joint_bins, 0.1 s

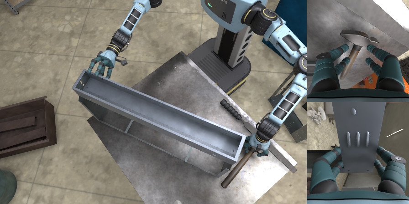R joints 90 7 -82 37 -128 5 -149, 822 -20 359, 89 45 0, -1 0 100, 72, tips 19 -42 132, 19 47 131, -19 47 131, -19 -42 131. L joints 107 87 -121 77 -93 68 111, 429 623 51, 15 13 -98, -50 86 4, 40, tips 19 28 131, 19 -28 131, -19 -28 132, -19 28 131. Torso joints 508. Camera 862 590 1276, -16 -36 -92, -79 61 -10

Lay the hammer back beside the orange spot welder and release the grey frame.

128 128 128 128 128 128 128 132 128 128 128 128 128 128 128 128 128 128 128 128 127 132 129 137 117 128 149 92 128 128 128 128 128 128 128 128 128 128 128 128 128
